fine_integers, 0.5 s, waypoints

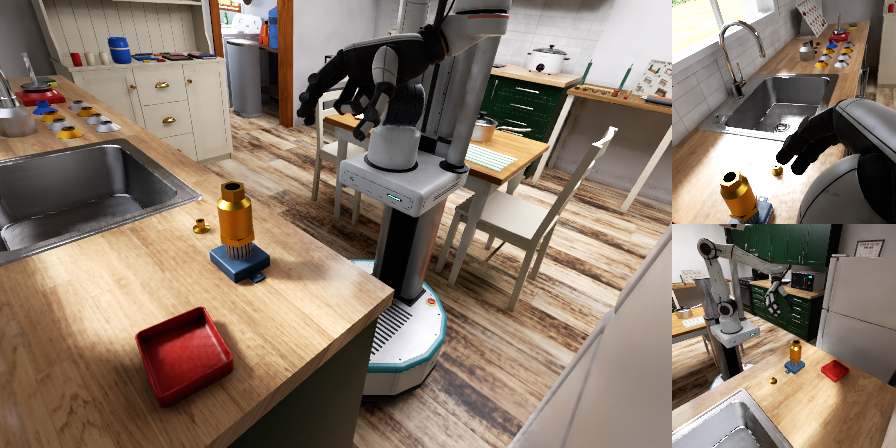R 506 142 276, 70 4 -72, 6 -100 1, 95, tips 22 8 177, 33 125 178, 9 125 178, -14 57 93, -30 56 84. Base. Camera 946 528 449, -65 -53 -55, -67 74 7
50584,14183,27618,-28964,-906,-11754,9492,2165,845,17655,3344,12469,17806,858,12466,17794,-1366,5739,9342,-3034,5572,8442,0,0,0

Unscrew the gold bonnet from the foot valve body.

51912,12511,28253,-28839,-1348,-11538,9553,2162,776,17655,3346,12442,17798,861,12436,17792,-1373,5665,9408,-3015,5569,8437,43,30,0
